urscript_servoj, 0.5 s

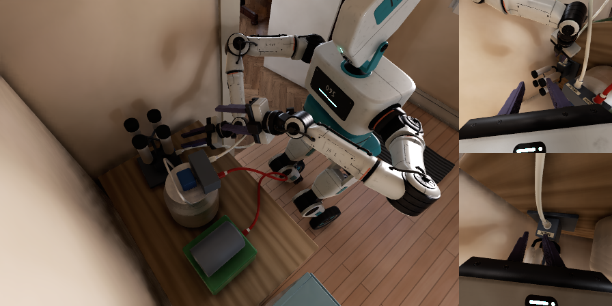R joints 99 21 -131 99 -151 82 -60, 643 -223 96, 82 -40 -41, 38 91 -14, 38. L joints 116 38 -98 107 91 -29 103, 539 -48 370, 50 -76 -43, -9 45 -89, 58. Torso joints 268. Base. Camera 775 473 1023, -25 -50 -83, -90 44 1
servoj([1.7358, 0.3670, -2.2870, 1.7210, -2.6348, 1.4288, -1.0507]) # right
rq_move(179) # right
servoj([2.0307, 0.6659, -1.7153, 1.8705, 1.5882, -0.5109, 1.8057]) # left
rq_move(139) # left
set_torso([0.268])
set_base([0.000, 0.000, 0.0000])

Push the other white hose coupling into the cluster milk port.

servoj([2.0526, 0.5039, -2.1205, 1.8175, -2.0561, 1.3701, -1.6000]) # right
rq_move(138) # right
set_base([0.000, 0.000, 0.0006])
